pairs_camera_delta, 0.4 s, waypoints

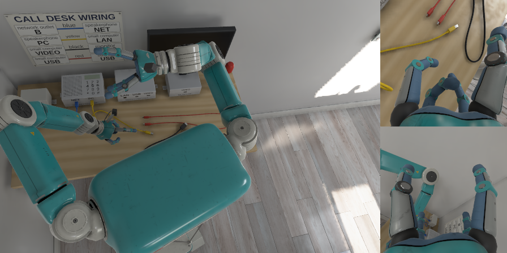R -213 -138 670, -96 20 -18, -26 -87 43, 126, tips 0 -73 123, 72 0 123, 0 72 123, -72 0 123. L -317 32 1167, 36 21 91, 93 -14 -34, 63, tips 0 93 111, 22 0 123, 0 17 79, -21 0 123. Base. Camera 1196, 15 -44 -89

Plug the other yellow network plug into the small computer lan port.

R: position x=+1 y=+0 z=+0 rotation rx=+0.0 ry=-0.1 rz=+0.0 | L: position x=+2 y=+0 z=-1 rotation rx=+0.0 ry=-0.1 rz=+0.0 grip=-1 thumb thumb_x=+0 thumb_y=+0 thumb_z=+0 index index_x=+1 index_y=+0 index_z=-1 middle middle_x=+0 middle_y=+0 middle_z=+0 ring ring_x=+0 ring_y=+0 ring_z=-1 | base forward=+2 left=+8 turn_left=-10.8
